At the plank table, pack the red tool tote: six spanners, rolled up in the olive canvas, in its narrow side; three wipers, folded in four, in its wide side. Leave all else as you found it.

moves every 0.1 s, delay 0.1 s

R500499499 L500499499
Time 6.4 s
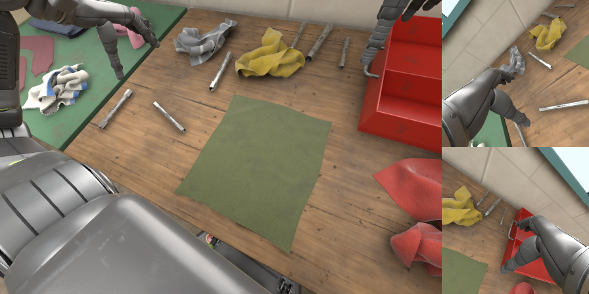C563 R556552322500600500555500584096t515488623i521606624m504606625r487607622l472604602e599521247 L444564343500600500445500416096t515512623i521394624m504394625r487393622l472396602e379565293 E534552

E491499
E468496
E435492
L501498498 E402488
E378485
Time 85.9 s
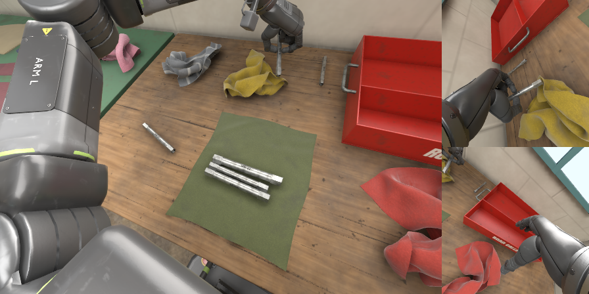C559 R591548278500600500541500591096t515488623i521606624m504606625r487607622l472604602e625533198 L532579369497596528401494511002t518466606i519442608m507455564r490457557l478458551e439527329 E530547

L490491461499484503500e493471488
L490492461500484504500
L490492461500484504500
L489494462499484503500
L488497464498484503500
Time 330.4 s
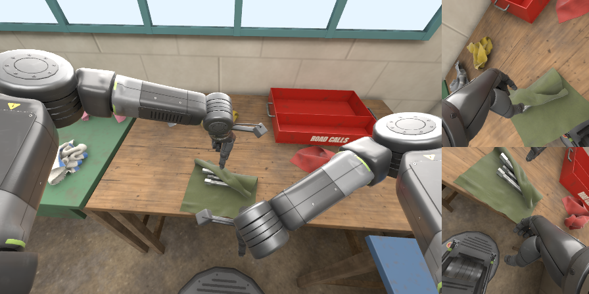C549 R515634285494595470519531593060t515509625i521584625m504584626r487585622l473587609e584562304 L503620341486594469472466410023t515480624i515427625m506457574r490460566l478461559e429541316 E504546

L502500506491507504500t500502500i500498500
L503500506491507504500t500507500i500494500
L502501505492507504500t500502500i500498500
L502501506492507504500t500507500i500494500
L502500506492507504500t500502500i500498500
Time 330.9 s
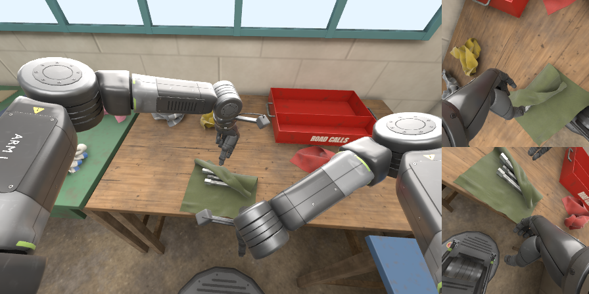C549 R514634285494595470519531593060t515509625i521584625m504584626r487585622l473587609e584562304 L504620344474587457463450421033t515486624i515420625m506457574r490460566l478461559e436544318 E504546

L503500506492508504500t500507500i500494500
L502501505492508504500t501502500i500498500
L502501505492507504500t501507500i500493500
L502500506492507504500t500502500i500497500
L503501506492507504500t500507500i500493500
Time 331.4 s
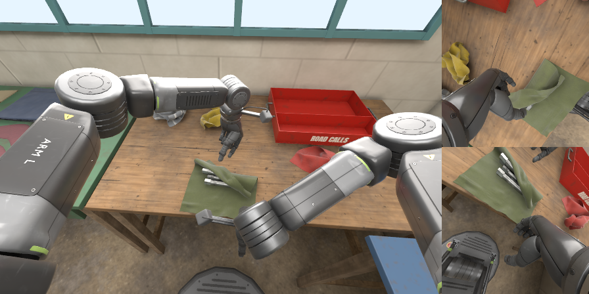C549 R514634285494595470519531593060t515509625i521584625m504584626r487585622l473587609e583562304 L505621347462577449458436435042t515492625i515414625m506457574r490460566l478461559e446549319 E504546

L502503505492507504500t500503500i500497500
L501507502493506503500t500505500i500495500
L499513500494504503500
L497519497496502503500
L495522495498501502500e502521498
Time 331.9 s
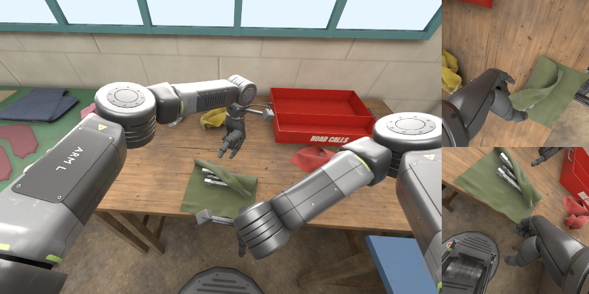C549 R514634285494595470519531593060t515509625i521584625m504584626r487585622l473587609e583562304 L505624349452567444456426449053t515500625i515406626m506457574r490460566l478461559e458556317 E504546

L493518493e491520500
L491511491500500500500
L490505490
L489501489
L489499489
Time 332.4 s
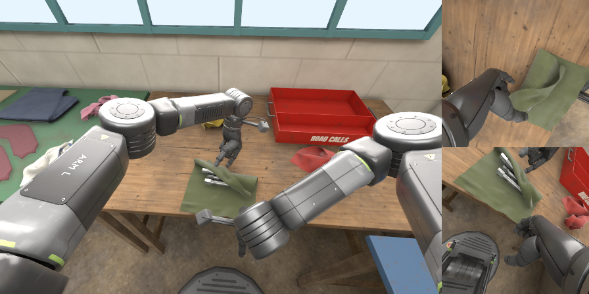C549 R514634285494595470519531593060t515509625i521584625m504584626r487585622l473587609e583562304 L502632345450565443457424452054t515500625i515406626m506457574r490460566l478461559e454562317 E504546

L489497489
L490495491
L492492494
L494489496
L494486498
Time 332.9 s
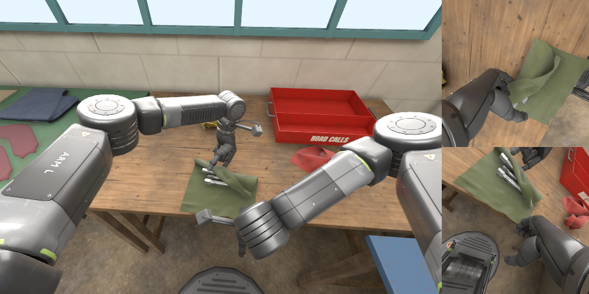C549 R514634285494595470519531593060t515509625i521584625m504584626r487585622l473587609e584562304 L497630341450565443457424451054t515500625i515406626m506457574r490460566l478461559e445561318 E504546

L495485498
L494486497501500500500
L494486496501500499500
L494486496501500499500
L493488495502500498500
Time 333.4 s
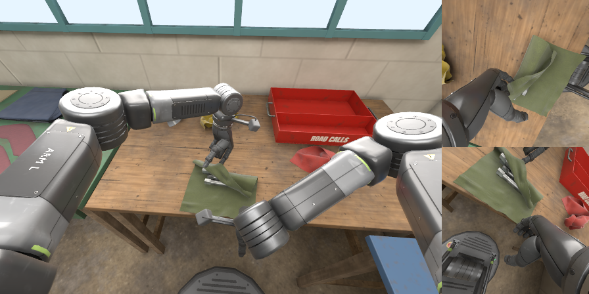C549 R514634285494595470519531593060t515509625i521584625m504584626r487585622l473587609e584562304 L494624340450566443457425451054t515500625i515406625m506457574r490460566l478461559e440557318 E504546

L492491493503500498500
L490493490503500497500
L490494488504500496500
L489496487504500496500e477493496
L488497487504500496500
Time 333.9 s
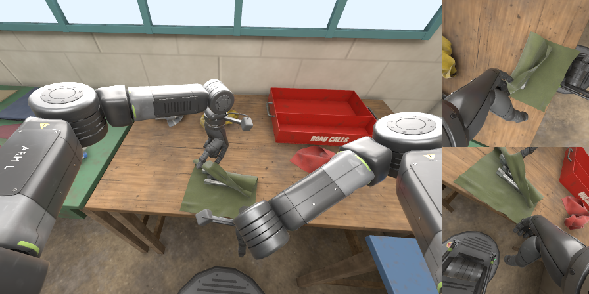C549 R514634285494595470519531593060t515509625i521584625m504584626r487585622l473587609e584562304 L490620336453571447453430447054t515500625i515406625m506457574r490460566l478461559e430554317 E504546

L488499488505500496500
L488501488505500496500
L488503487505500495500
L487505487505500495500
L488506488506500495500
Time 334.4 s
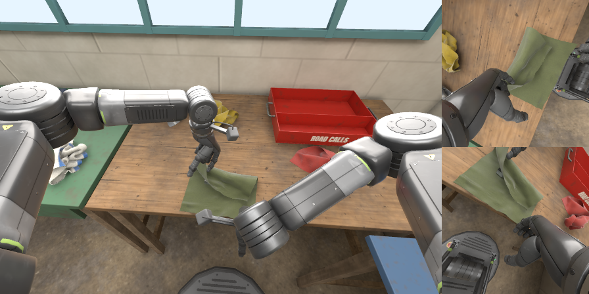C549 R515634285494595470519531593060t515509625i521584625m504584626r487585622l473587609e584562304 L484621331459579454448438441054t515500625i515406625m506457574r490460566l478461559e417552314 E504546

L488507488506500496500
L489508488505500496500
L489509489505500496500
L490509489505500495500
L490510489505500495500
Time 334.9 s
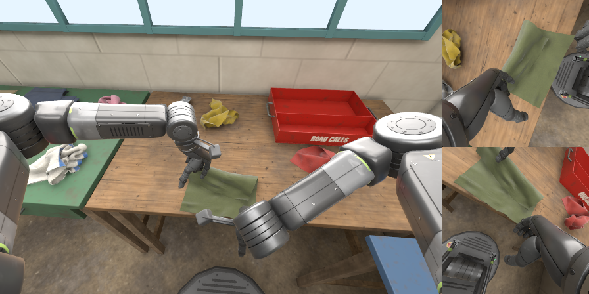C549 R515634285494595470519531593060t515509625i521584625m504584626r487585622l473587609e584562304 L478625325466586462443449436054t515500625i515406625m506457574r490460566l478461559e405554309 E504546

L489509489504500496500
L489509488504499497500
L489508488503499497500
L489507488503500498500
L490507488503500498500
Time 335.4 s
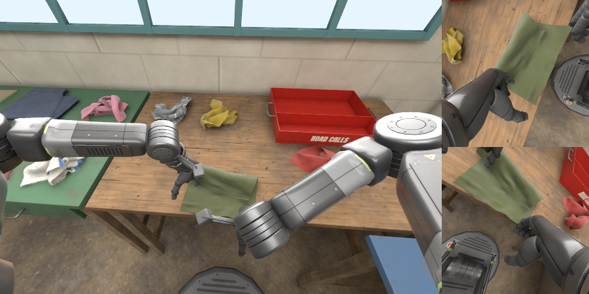C549 R515634286494595470519531593060t515509625i521584625m504584626r487585622l473587609e584562304 L473631320473591468440458432054t515500625i515406625m506457574r490460566l478461559e396558303 E504546

L491506489502500498500e488501490
L493504491
L495502494501500499500
hold
hold
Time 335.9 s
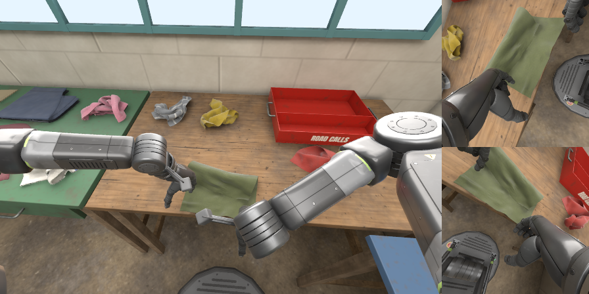C549 R515634285494595470519531593060t515509625i521584625m504584626r487585622l473587609e584562304 L468633316476593471439462430054t515500625i515406625m506457574r490460566l478461559e390559298 E504546

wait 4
L501499500
hold
hold
hold
R504497502500499500500 L502499499501499500500t500498500i500502500
R509495505500498500500 L505499499502498499500t500492501i500508501m500500499r500500499l501500499
R516491509500497500500 L509499498504496498500t500499500i500501500m500499500r500500501l501500500
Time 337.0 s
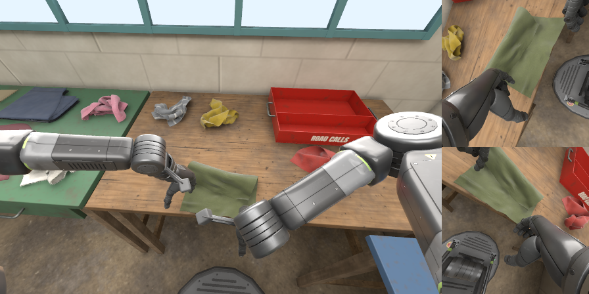C549 R515634286494595470519531593060t515509625i521584625m504584626r487585622l473587609e585562304 L468634316476593472439463430053t515500625i515406626m506457574r490460566l478461559e390559298 E504546

R522487513500496500500 L512499498506493497500t501490500i501510500m500500498r500500499l500500499
R528483518500495501500 L516499498507491495500t500502499i500498499m500500501r500500501l500500501
R532481521500494501500 L518499497508490495500t500498500i500502500m500500501
R533481521501494500500 L518499497508490495500t501485499i501515499m500500499r500500498l500500499
R533482522501494500500 L518500497508490495500t500499500i500501500m500500501r499500500l501500500
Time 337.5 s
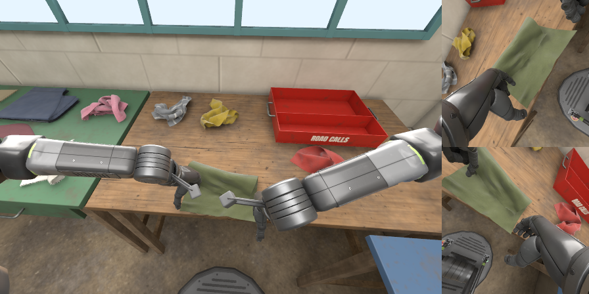C549 R527627294496595469511531594060t515509625i521584625m504584626r487585622l473587609e602552296 L475634315485597479447475419045t515494625i515412626m506456574r490460566l479461560e392562299 E504546

R533484523501495500500 L518500498507491495500t500490499i500509499m500500499r500500499l500500499
R533485524501495500500 L517501498507491496500t499504500i499495500m500500501r500500501l500500501
R534487524502495499500 L517503498506492498500t500503500r500500501e519511511
R534488524502495499500 L516504497505492498500t500504500i500496500
R533489524502495500500 L516504498505492498500
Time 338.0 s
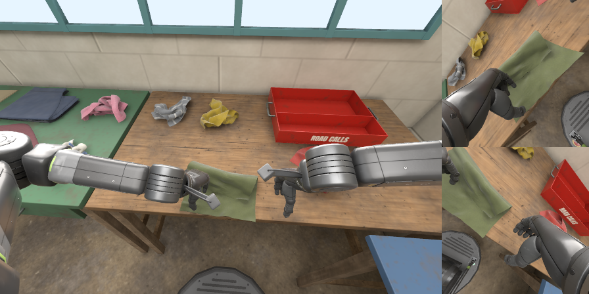C549 R544619306499596471502529596060t515509625i521584625m504584626r487585622l473587609e619545279 L484635315495599490460489409035t515488625i515418626m506456574r490460566l479461560e398569303 E504546

R530489522502495500500 L516504498504492498500
R525491519502496500500 L516504498504493499500t500494500i500505500m500500499r500500499l500500499
R519493514502497500500 L514505498504493499500t500498500i500502500m500500501r500499500l501500500
R511495508 L511505498504494499500t500495500i500504500m500500499l501500500
R505497504 L509506498503496499500t500502500i500499500m500500501r500500501
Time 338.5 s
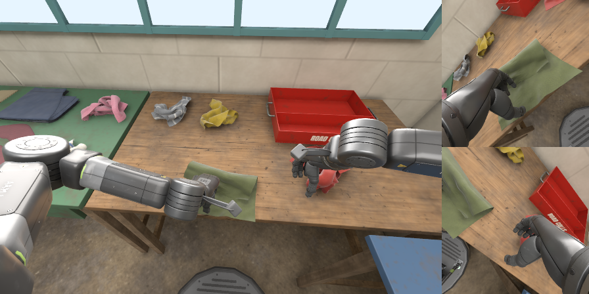C549 R559615317501597474494526596060t515509625i521584625m504584626r487585622l473587609e627545267 L493637314499600497472497404032t515486624i515420625m506456574r490460565l478461559e409577307 E504546

L505506499502498499500t500502500
L502506499501499500500
L500505500500499500500
L500504499
L499502499
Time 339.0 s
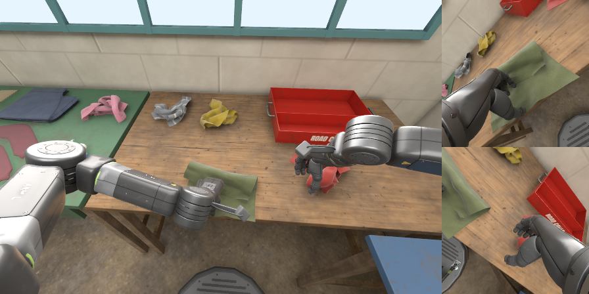C549 R561614318501597474494526596060t515509625i521584625m504584626r487585622l473587609e628545266 L496641314500600500477500403034t515487624i515419625m506456575r490460566l479461560e413581307 E504546

L499501499
hold
L499502499
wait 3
Lt500497500i500503500
Lt500495500i500505500
hold
Li500505500
Li500505500
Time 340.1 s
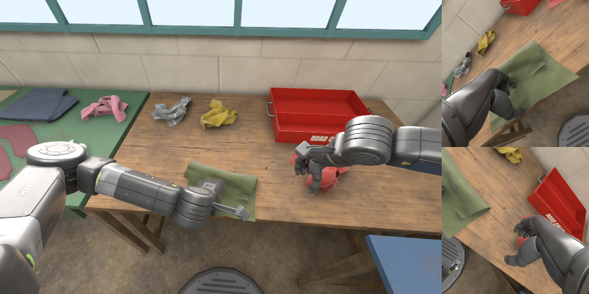C549 R560614318501597474494526596060t515509625i521584625m504584626r487585622l473587609e628545266 L496641314500600500477500403033t514487624i515421625m506456575r490460566l479461560e413581308 E504546

Lt500495500i500505500
Lt501495500i501506500
hold
Lt501495500i501506500
Li500506500
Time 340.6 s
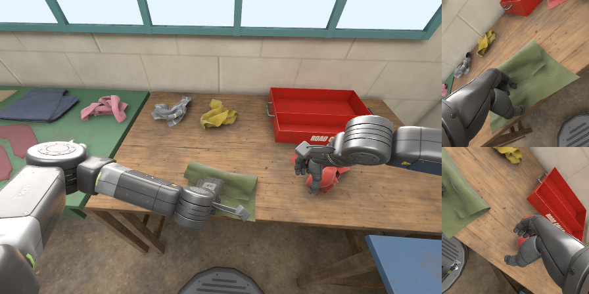C549 R560614318501597474494526596060t515509625i521584625m504584626r487585622l473587609e628545266 L496641314500600500477500403028t515483624i515424626m506456575r490460566l479461560e413581307 E504546

Lt500495500i500507500
Lt500495500i500508499
Lt500495500i500504499
Lt500495500
Lt500495500
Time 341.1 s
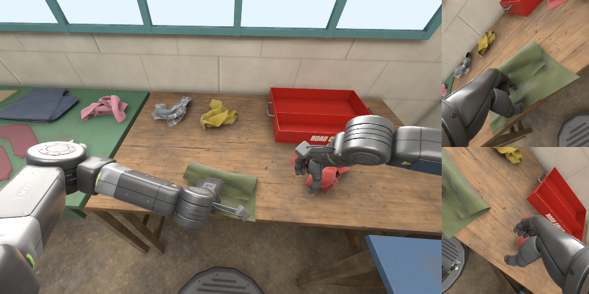C549 R560614318501597474494526596060t515509625i521584625m504584626r487585622l473587609e628545266 L496641314500600500477500403021t515479625i515428625m506456575r490460566l479461560e413581308 E504546

Lt500495500
Lt500494500
Lt500494499
Lt500493499
hold
hold
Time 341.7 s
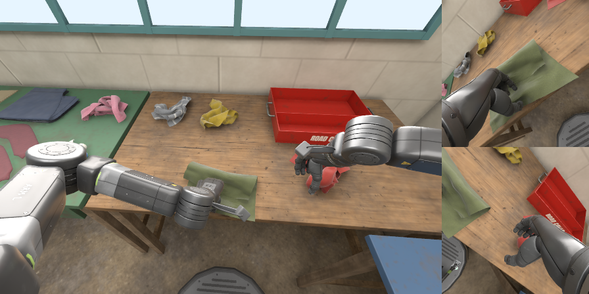C549 R560614318501597474494526596060t515509625i521584625m504584626r487585622l473587609e628545266 L496641314500600500477500403015t514473624i515429625m506456575r490460566l479461560e413581308 E504546

Lt501497500
Lt501497500
Lt501497500
Lt500496500
hold
Lt500496500
Lt501496500
Lt501496500
Lt501495500
hold
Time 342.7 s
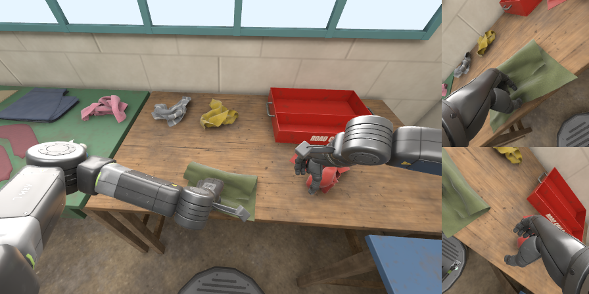C549 R561614318501597474494526596060t515509625i521584625m504584626r487585622l473587609e628545266 L496641314500600500477500403009t514467625i515428625m506456575r490460566l479461560e413581308 E504546

Lt500495500
Lt500495500
Lt500495499
Lt500494499
Lt501494500
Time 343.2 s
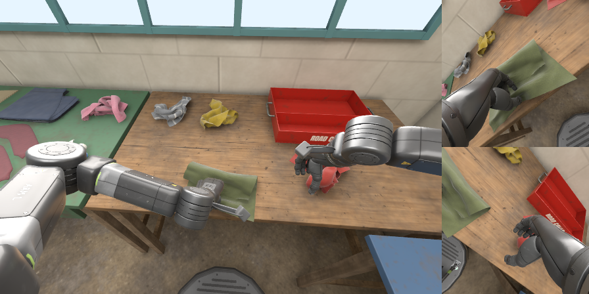C549 R560614318501597474494526596060t515509625i521584625m504584626r487585622l473587609e628545266 L496641314500600500477500403004t514462625i515428625m506456575r490460566l479461560e413581308 E504546

Lt501496500
Lt501495500
hold
hold
Lt501494497i501507499m500500499r500500499
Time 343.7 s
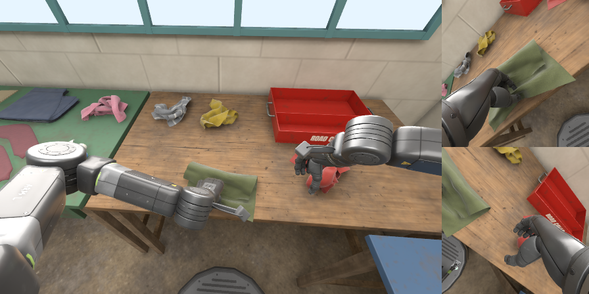C549 R561614318501597474494526596060t515509625i521584625m504584626r487585622l473587609e628545266 L496641314500600500477500403000t515456625i515428625m506456575r490460566l479461560e413581308 E504546

Lt503478490i504524493m500500497r500500497l500500498
Lt505466481i506536485l500500497
Lt505467481i506535484m500500497r500500497
Lt504468480m500500497r500500497l501499497
Lt505468480m500500497r500500497
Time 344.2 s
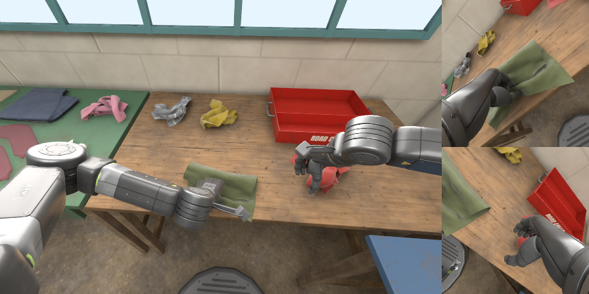C549 R560614318501597474494526596060t515509625i521584625m504584626r487585622l473587609e628545266 L496641314500600500477500403000t515448622i515434624m506456572r490460563l479461557e413581307 E504546

Li507535483m500500497r500500497l501499498
L498501499m500500497r500500497l500500498
Lm500500497l500500498
Lm500500497r500499497l500500498
Lm500500497l500499498
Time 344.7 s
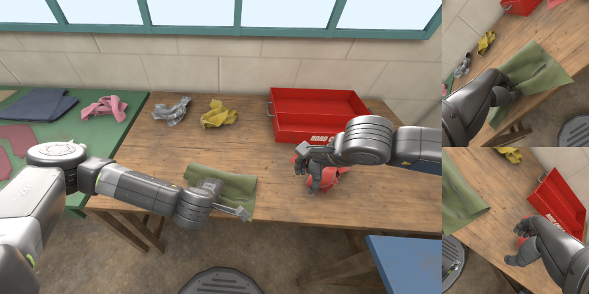C549 R560614318501597474494526596060t515509625i521584625m504584626r487585622l473587609e628545266 L496641314500600500477501403000t515448622i515434625m506455568r490460559l479460553e413581307 E504546

Lm500500497
Lm500500497r500499499
L499500499l500499499
L499498499m500500497r499499499e501496502
L499496500r499499499
L500494500r499498499
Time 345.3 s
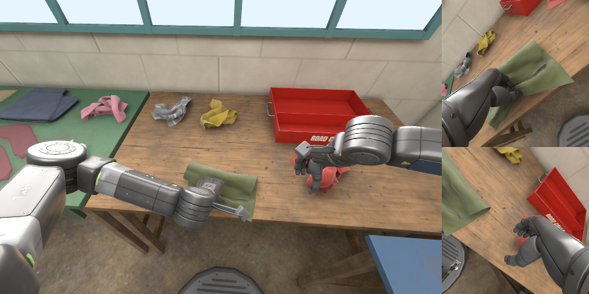C549 R560614318501597474494526596060t515509625i521584625m504584626r487585622l473587609e628545266 L496641314500600500477500403000t515448622i515434625m506455564r490458556l478458551e413581308 E504546

L501492501
L501491501r500499500
L501490502499500500500
L501489503498500501500
L501489504497500501500
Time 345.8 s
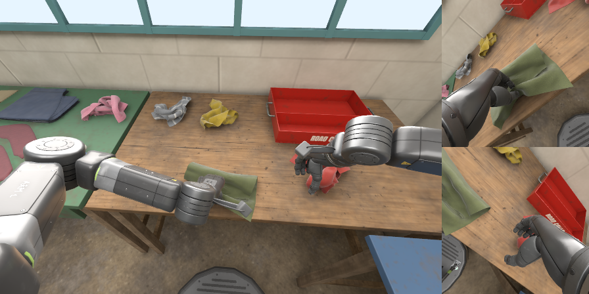C549 R560614318501597474494526596060t515509625i521584625m504584626r487585622l473587609e628545266 L497637315500600499477499403000t515448622i515434625m506455563r490457556l478458551e414579309 E504546

L501489505497500500500
L501489506497500500500
L501490507497500501500
L501491507497500501500
L501491508497500500500
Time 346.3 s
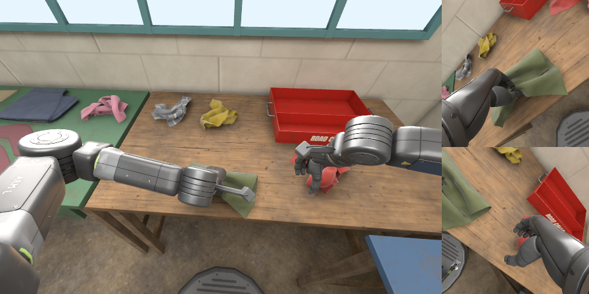C549 R560614318501597474494526596060t515509625i521584625m504584626r487585622l473587609e628545266 L497632318498600493477493403000t515448622i515434625m506455563r490457556l478458551e414575310 E504546

L501491508497500500500e501490503
L502492509498500501500
L502493509498500501500
L502494509497500500500
L502494509497500500500
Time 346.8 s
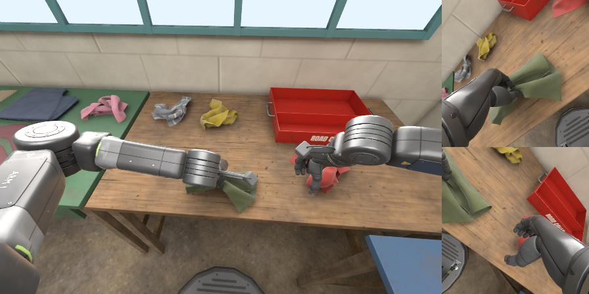C549 R560614318501597474494526596060t515509625i521584625m504584626r487585622l473587609e628545266 L499629323497599488477488403000t515448622i515434625m506455563r490457556l478458551e415571311 E504546

L501494509497500500500
L501495507498500500500
L500496506498500501500
L500498504
L500498502
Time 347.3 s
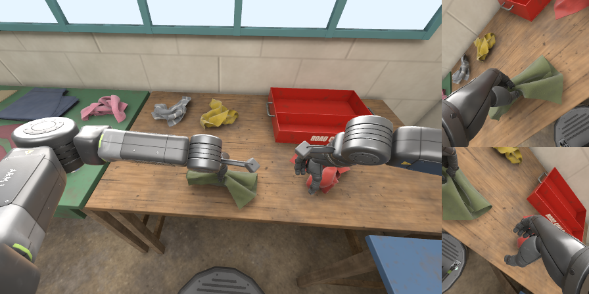C549 R560614318501597474494526596060t515509625i521584625m504584626r487585622l473587609e628545266 L500627327496599484477483404000t515448622i515434625m506455563r490457556l478458551e416569312 E504546

hold
hold
hold
hold
hold
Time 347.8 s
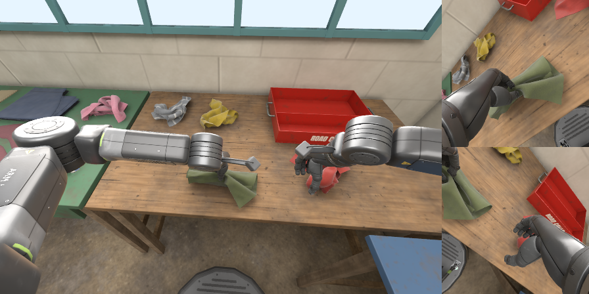C549 R560614318501597474494526596060t515509625i521584625m504584626r487585622l473587609e628545266 L500627328496599484477483404000t515448622i515434625m506455563r490457556l478458551e416569312 E504546

L498499499
hold
hold
hold
hold
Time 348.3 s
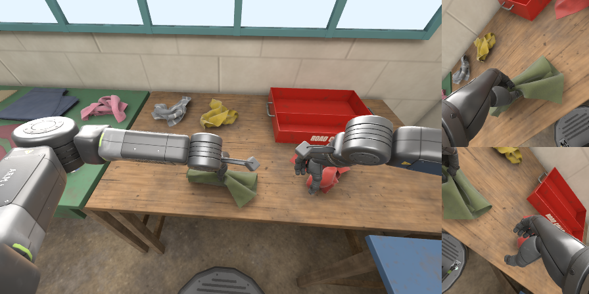C549 R560614318501597474494526596060t515509625i521584625m504584626r487585622l473587609e628545266 L500627327496599484477483404000t515448622i515434625m506455563r490457556l478458551e416569312 E504546

L499498500499500500500
L499498502
L500497505499500500500
L501497507498500500500
L502497508498500500500
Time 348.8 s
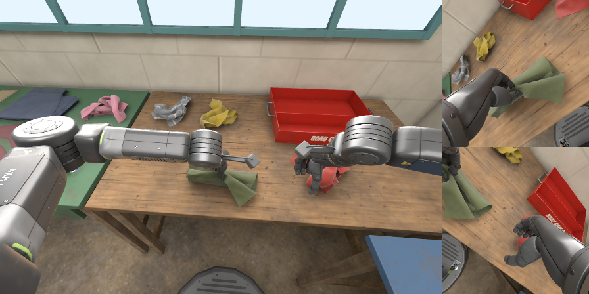C549 R560614318501597474494526596060t515509625i521584625m504584626r487585622l473587609e628545266 L500626329496598482477481404000t515448622i515434625m506455563r490457556l478458551e416569312 E504546

L502496510498500500500
L502496510497500500500
L502497511497500501500
L501499510498500501500e506495503
L501499510498500500500
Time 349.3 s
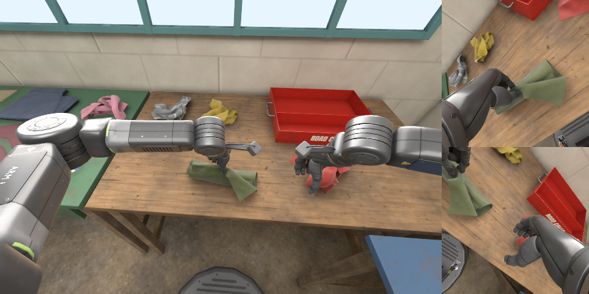C549 R560614318501597474494526596060t515509625i521584625m504584626r487585622l473587609e628545266 L501625334494597477477476406000t515448622i515434625m506455563r490457556l478458551e418568313 E504546

R499498499 L502500510498500500500
L502500511498500500500
L502501511498500501500
L501501511498499501500
L501500509498500500500
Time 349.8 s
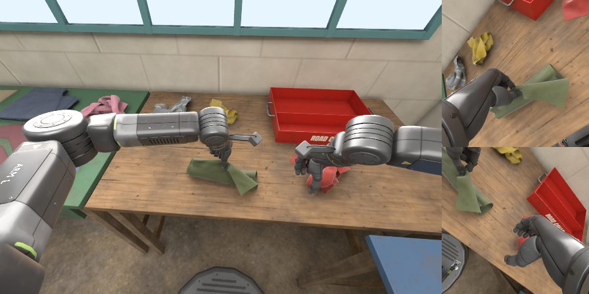C549 R560614318501597474494526596060t515509625i521584625m504584626r487585622l473587609e628545266 L502626340493596473478472407000t515448622i515434625m506455563r490457556l478458551e421567314 E504546

L501500508498500500500
L500500505
L500500503
L500499501500500500500
hold
